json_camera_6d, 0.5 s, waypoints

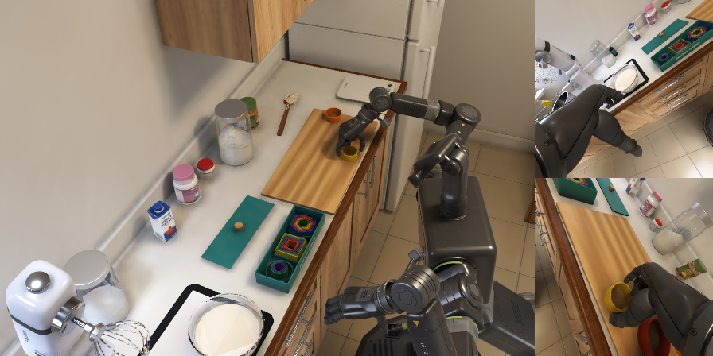R 301 -100 1954, 6 72 69, -97 19 -12, 48, tips 15 3 125, 15 90 125, 7 44 74, -10 40 66, -22 39 59. L 200 311 1178, 6 73 69, 90 26 -35, 96, tips 15 12 123, 21 -106 124, 4 -106 125, -13 -107 122, -28 -104 102. Base. Camera 1331, -6 -72 -69
{"right": {"position": [0.301, -0.100, 1.954], "rotation": [0.220, 0.661, -0.717, -0.974, 0.193, -0.121], "gripper": 0.048, "thumb": [0.015, 0.003, 0.125], "index": [0.015, 0.090, 0.125], "middle": [0.007, 0.044, 0.074], "ring": [-0.010, 0.040, 0.066], "little": [-0.022, 0.039, 0.059]}, "left": {"position": [0.200, 0.311, 1.178], "rotation": [0.431, -0.639, 0.638, 0.901, 0.257, -0.351], "gripper": 0.096, "thumb": [0.015, 0.012, 0.123], "index": [0.021, -0.106, 0.124], "middle": [0.004, -0.106, 0.125], "ring": [-0.013, -0.107, 0.122], "little": [-0.028, -0.104, 0.102]}, "base": [0.000, 0.000, 0.000]}

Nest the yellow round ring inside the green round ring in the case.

{"right": {"position": [0.301, -0.097, 1.957], "rotation": [0.219, 0.662, -0.717, -0.974, 0.192, -0.120], "gripper": 0.036, "thumb": [0.015, 0.013, 0.125], "index": [0.015, 0.079, 0.125], "middle": [0.007, 0.044, 0.074], "ring": [-0.010, 0.040, 0.066], "little": [-0.021, 0.039, 0.059]}, "left": {"position": [0.200, 0.311, 1.178], "rotation": [0.431, -0.639, 0.637, 0.900, 0.256, -0.352], "gripper": 0.096, "thumb": [0.015, 0.012, 0.123], "index": [0.021, -0.106, 0.124], "middle": [0.004, -0.106, 0.125], "ring": [-0.013, -0.107, 0.122], "little": [-0.028, -0.104, 0.102]}, "base": [0.000, 0.000, 0.000]}
